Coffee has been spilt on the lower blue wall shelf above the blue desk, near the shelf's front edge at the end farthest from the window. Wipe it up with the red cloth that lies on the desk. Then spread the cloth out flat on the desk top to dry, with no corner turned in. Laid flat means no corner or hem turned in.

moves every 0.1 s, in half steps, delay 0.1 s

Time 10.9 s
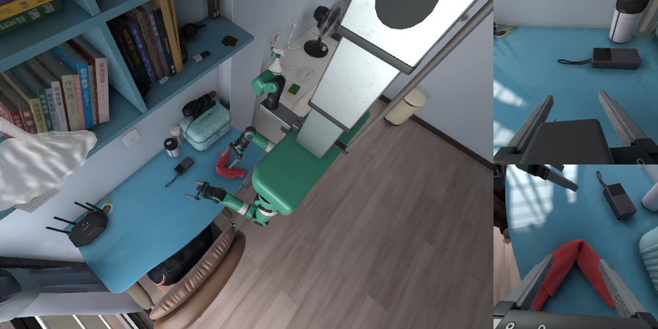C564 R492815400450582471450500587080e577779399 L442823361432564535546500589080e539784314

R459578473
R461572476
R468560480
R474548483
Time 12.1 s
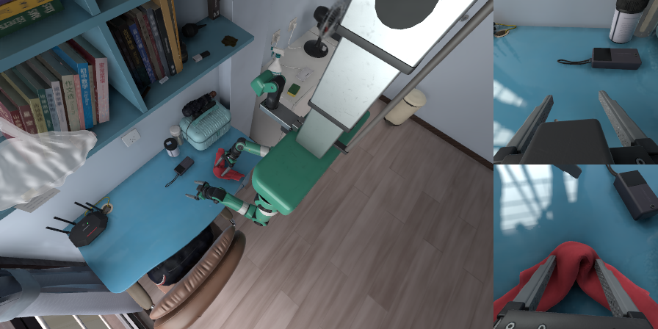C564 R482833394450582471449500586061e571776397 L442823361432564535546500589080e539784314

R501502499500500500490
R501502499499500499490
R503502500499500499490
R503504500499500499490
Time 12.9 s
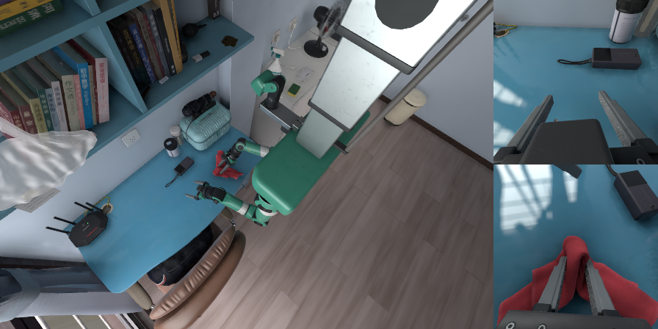C564 R482833394450582471449500586025e571777397 L442823361432564535546500589080e539784314

R501502499501500499490
R503504500499500499490
R503504500499500499490
R503498500499500499490
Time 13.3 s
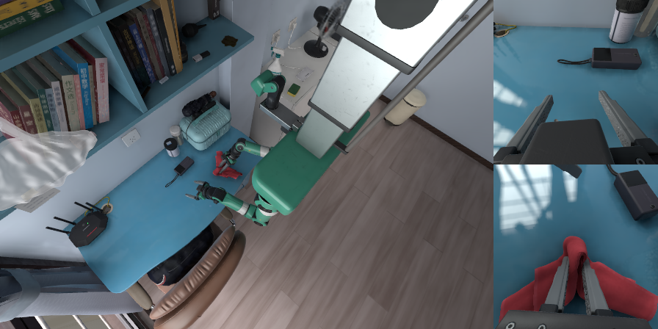C564 R482833394450582471449500586019e571777397 L442823361432564535546500589080e539784314

R504476502500500500490
R506448503
R505414506
R505388509
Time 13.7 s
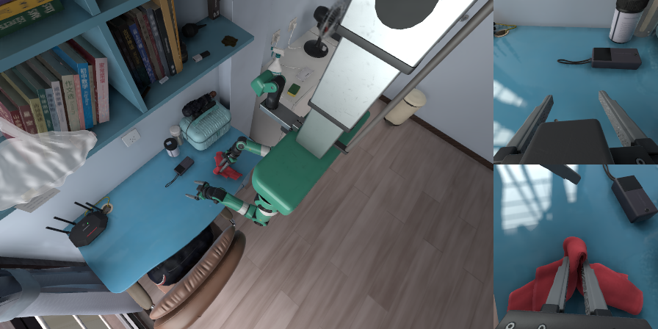C564 R482827395450582471450499586018e571777397 L442823361432564535546500589080e539784314

R504376513
R503372521499502501500
R502372531496506504500
R500374541495508507500
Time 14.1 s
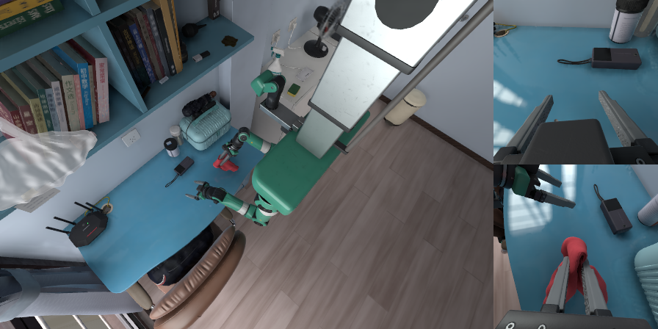C564 R483806397449581472451499587018e569776399 L442823361432564535546500589080e539784314

R498378551493510510500
R496380558494514511500
R496384561492514512500
R495390559492514512500
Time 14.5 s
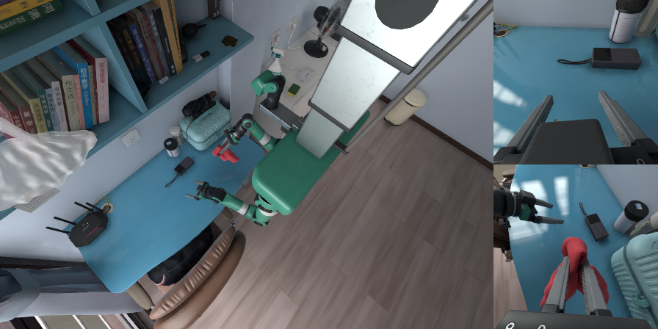C564 R483785406442577473457499590018e565772404 L442823361432564535546500589080e539784314

R498408551494512511500
R499428540497510508500
R499458523498508504500
R497480511
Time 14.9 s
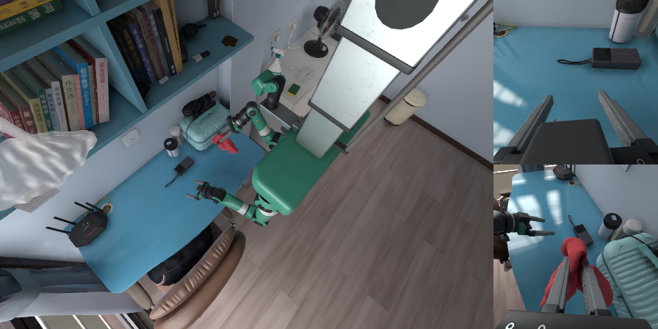C564 R483770414436572474462500593018e560767411 L442823361432564535546500589080e539784314

hold
hold
R500500500
hold
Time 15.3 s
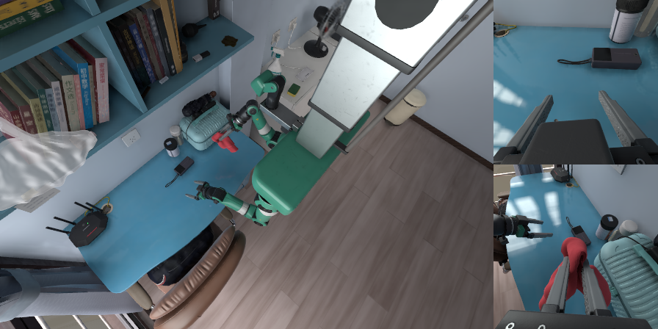C564 R482769415436572475463500593018e559766412 L442823361432564535546500589080e539784314

hold
hold
R500494500 L500496500
R500486500e501488501 L500486500e500486500
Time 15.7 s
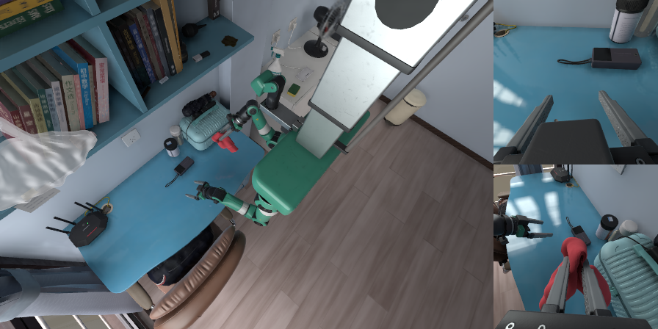C564 R482769415436572475463500593018e559766412 L442823361432564535546500589080e539784314

R500476500e503476500 L500476500e500476500
R500466500e503464500 L500466500e500462500
R500458500e503456500 L500458500e500454500
R500446500e500448500 L500448500e500448500
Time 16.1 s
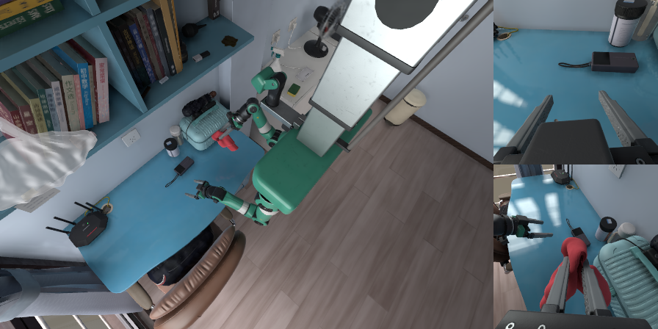C564 R482764415436572475463500593018e559762412 L442819361432564535546500589080e539781314

R500438500e497442503 L500438500e500446500
R500436500e496442504 L500436500e500446500
R500438500e497444503 L500438500e500448500
R500442500e499446501 L500442500e500448500
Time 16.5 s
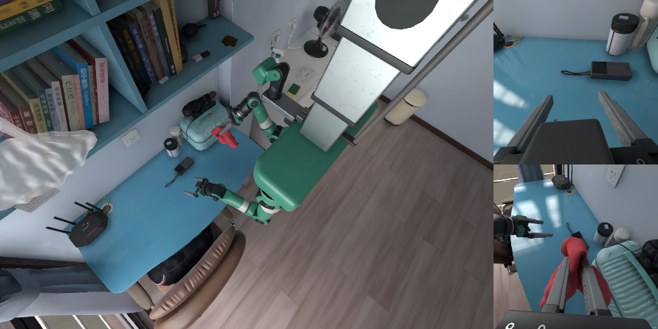C564 R482753415436572475463500593018e559753412 L442808361432564535546500589080e539772314

R500448500e501448501 L500448500e500448500
R500450500e503450500 L500450500e500448500
R500450500e501450501 L500448500e500448500
R499450501e501450501 L500448500e500448500
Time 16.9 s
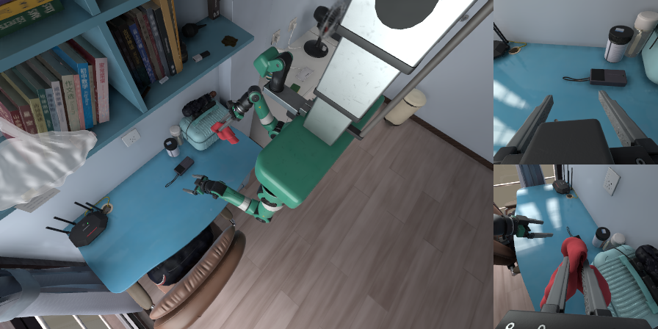C564 R482744415436572475463500593018e558743412 L442799361432564535546500589080e539763314

R499446501e501448501 L500446500e500448500
R500448500e501448501 L500450500e500448500
R500450500e503450500 L500450500e500448500
R500448500e501450501 L500448500e500448500
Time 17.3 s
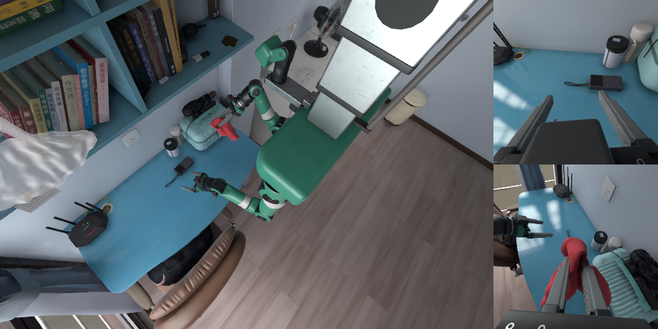C564 R482735415436572475463500593018e558734413 L442790361432564535546500589080e539754314

R500448500e501450501 L500448500e500448500
R500450500e503450500 L500450500e500448500
R500450500e503450500 L500450500e500448500
R500448500e501448501 L500448500e500448500
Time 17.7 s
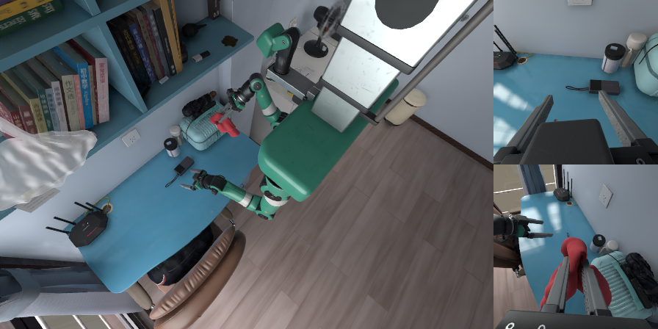C564 R482726415436572475463500593018e558726412 L442781361432564535546500589080e539745314

R500448500e501448501 L500448500e500448500
R500448500e501448501 L500448500e500448500
R500446500e501448501 L500448500e500448500
R500448500e501448501 L500448500e500448500
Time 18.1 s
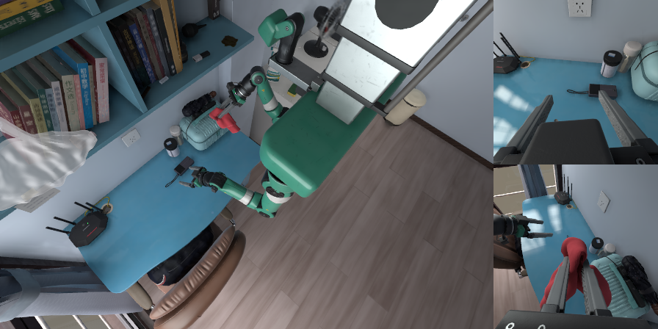C564 R482717415436572475463500593018e559717412 L442772361432564535546500589080e539736314

R500448500e501448501 L500448500e500448500
R500450500e503450500 L500448500e500448500
R500450500e501450501 L500450500e500448500
R500448500e501450501 L500450500e500448500
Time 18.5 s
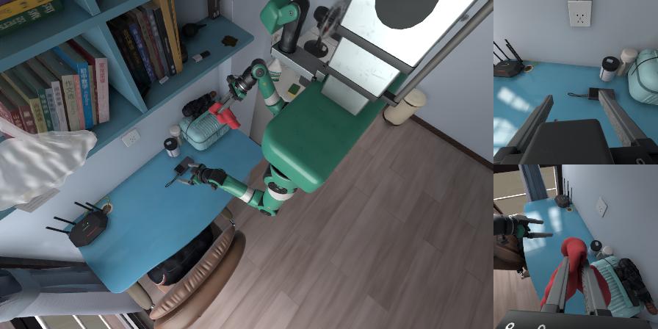C564 R482708415436572475463500593018e559708412 L442763361432564535546500589080e539727314

R500450500e501450501 L500450500e500448500
R499454501e504452499 L500454500e500448500
R499462501e506456497 L500462500e500450500
R500472500e506468497 L500474500e500462500
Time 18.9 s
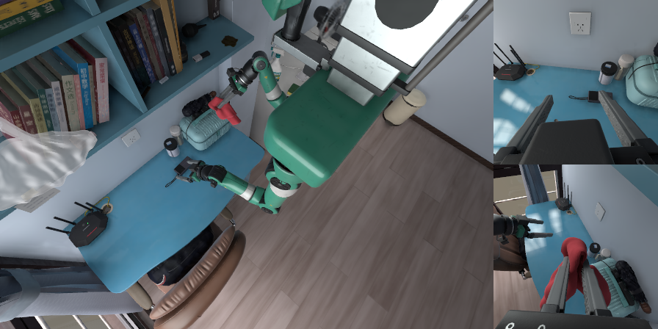C564 R482700415436572475463500593018e559699412 L442755361432564535546500589080e539718314

L500484500
hold
hold
L500498500
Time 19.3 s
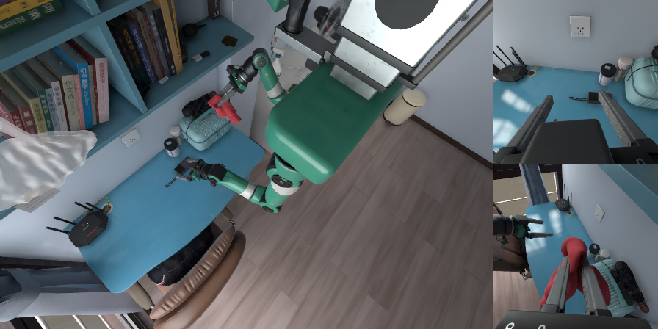C564 R482698415436572475463500593018e559695412 L442752361432564535546500589080e539713314

hold
hold
hold
hold
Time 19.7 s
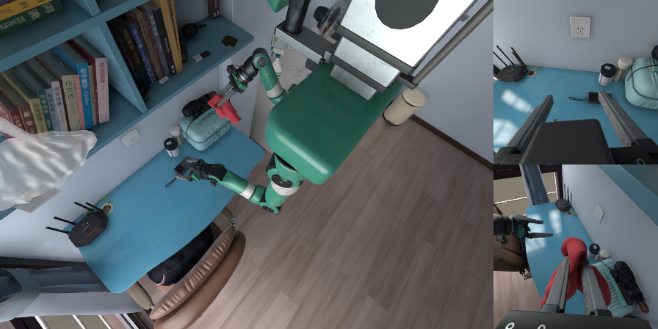C564 R482697415436572475463500593018e559695412 L442752361432564535546500589080e539713314

hold
R505472512497506506500
R512444525495508513500
R517414539494512520500
